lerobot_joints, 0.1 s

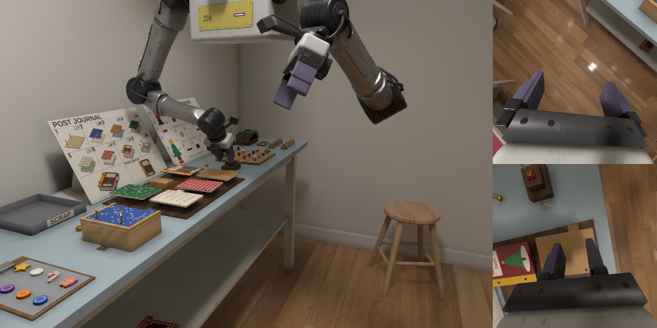R joints 6 37 -99 116 -147 83 -100, -64 -143 101, -53 -11 -84, -20 98 0, 36. L joints -18 29 26 143 43 -94 144, 330 381 384, 55 -8 -83, -63 -70 -34, 94. Torso joints 681. Base. Camera 949 770 443, -75 -60 -26, -63 78 -1
{"right_j1.pos": 5.6, "right_j2.pos": 36.8, "right_j3.pos": -98.9, "right_j4.pos": 115.7, "right_j5.pos": -147.0, "right_j6.pos": 82.9, "right_j7.pos": -99.9, "right_grip.pos": 38, "left_j1.pos": -18.5, "left_j2.pos": 29.0, "left_j3.pos": 25.8, "left_j4.pos": 143.0, "left_j5.pos": 42.6, "left_j6.pos": -94.1, "left_j7.pos": 144.0, "left_grip.pos": 100, "t1.pos": 681.5, "forward.pos": 0.0, "left.pos": 0.0, "turn_left.pos": 0.0}

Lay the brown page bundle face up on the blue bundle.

{"right_j1.pos": 5.0, "right_j2.pos": 37.1, "right_j3.pos": -99.4, "right_j4.pos": 115.6, "right_j5.pos": -148.3, "right_j6.pos": 82.2, "right_j7.pos": -99.5, "right_grip.pos": 38, "left_j1.pos": -18.4, "left_j2.pos": 29.0, "left_j3.pos": 25.8, "left_j4.pos": 143.0, "left_j5.pos": 42.5, "left_j6.pos": -94.1, "left_j7.pos": 144.1, "left_grip.pos": 100, "t1.pos": 681.5, "forward.pos": 0.1, "left.pos": -0.1, "turn_left.pos": 0.0}
